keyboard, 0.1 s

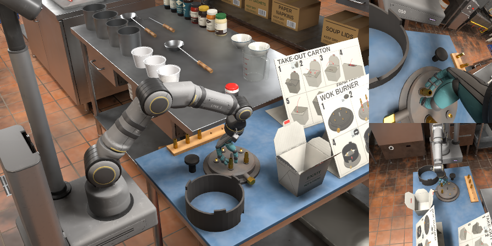R 110 953 1197, 33 93 -18, -80 38 46, 24, tips 13 21 104, 20 58 106, 6 57 105. Base. Camera 1906, -3 55 83, 100 5 0

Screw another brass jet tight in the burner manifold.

> q1 x10 thumb 0 2 0 index 0 -1 0 middle 0 -2 0
